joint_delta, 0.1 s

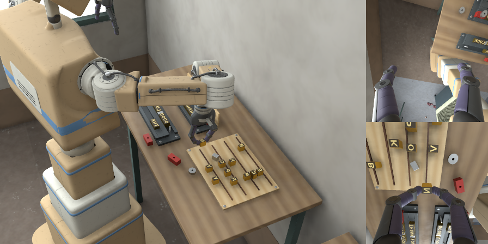R joints 94 43 -113 110 -69 -5 -10, 351 -302 74, 0 -1 -100, -97 25 0, 17, tips 0 -18 146, 0 16 146. L joints 136 40 -123 117 -74 29 -109, 347 299 276, 0 0 -100, 0 -100 0, 126, tips 0 75 146, 0 -74 147. Torso joints 546. Base. Camera -433 -1168 1239, 46 57 -68, 78 -63 0

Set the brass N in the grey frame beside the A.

R482416526516485490602485t500508497i500488496 L500501500500500500500500 B500500500
